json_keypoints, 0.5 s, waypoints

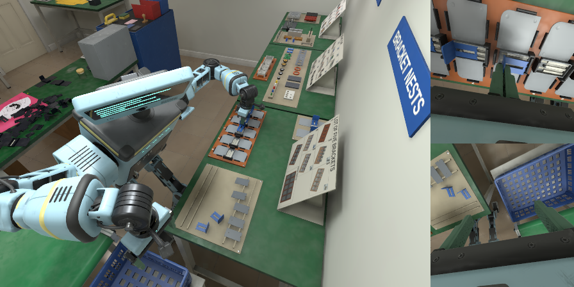R 469 -312 311, 0 0 -100, 0 -100 0, 110. L 322 488 69, -11 3 -99, 13 -99 -4, 1. Base. Camera 729 -397 923, -39 56 -73, 84 54 -3
{"right": {"points": [469.0, -312.0, 430.9, 469.1, -246.9, 310.9, 469.1, -376.9, 310.8]}, "left": {"points": [334.5, 484.5, 188.5, 323.0, 477.6, 68.7, 320.2, 498.8, 69.7]}, "base": [0.0, 0.0, 0.000]}

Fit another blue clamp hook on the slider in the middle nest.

{"right": {"points": [469.1, -311.9, 430.8, 469.2, -246.9, 310.8, 469.2, -376.9, 310.8]}, "left": {"points": [331.2, 496.6, 181.9, 319.9, 491.1, 62.1, 316.5, 511.3, 63.3]}, "base": [0.1, 0.0, 0.000]}
